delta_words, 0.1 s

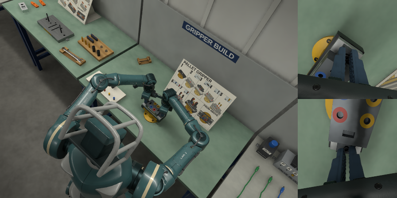R 222 1145 690, 0 100 0, 35 0 94, 8. L 116 1146 787, 0 100 0, 35 0 94, 9. Base. Camera 1253, 9 82 57, 99 -11 0

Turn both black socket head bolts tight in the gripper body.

R left 2 near 2 cw 27 close 7 L right 2 away 2 cw 27 close 9 B500500500
